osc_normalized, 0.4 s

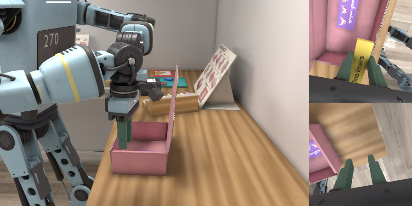R 422 -330 161, -1 0 -100, 1 -100 0, 30. L 361 -70 162, 0 0 -100, -99 -14 0, 29. Base. Camera 632 -1012 494, -19 93 -31, 98 20 1

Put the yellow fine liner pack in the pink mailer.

[0.000, 0.000, 0.000, 0.000, 0.000, 0.000, 0.45, 0.000, 0.000, 0.000, 0.000, 0.000, 0.000, 0.99, 0.036, -0.225, 0.003]
